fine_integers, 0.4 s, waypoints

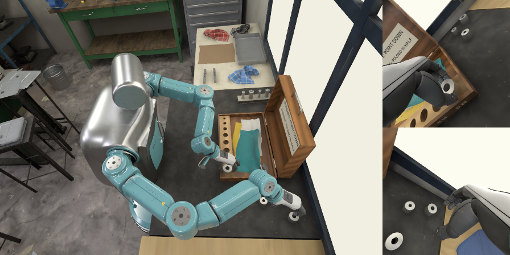R 695 -301 118, 0 -1 -100, 97 -26 0, 60, tips 15 10 124, 21 85 125, 4 84 125. L 487 -95 50, 0 2 -100, -100 1 0, 35, tips 16 -24 124, 21 -74 125, 4 -75 125. Base. Camera 460 -613 1005, -13 63 -77, 99 5 -12
69544,-30100,11783,24926,19071,-69,5999,1459,961,12424,2118,8477,12540,385,8443,12541,48708,-9528,5013,-22022,22181,178,3530,1557,-2416,12405,2149,-7395,12519,391,-7497,12514,0,0,0

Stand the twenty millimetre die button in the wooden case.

69553,-30122,11794,24925,19072,-66,5989,1462,972,12426,2114,8498,12540,391,8494,12533,48692,-9520,4595,-22017,22177,169,2020,1638,-4235,11897,2060,-6264,12304,380,-6867,12395,-12,-7,0
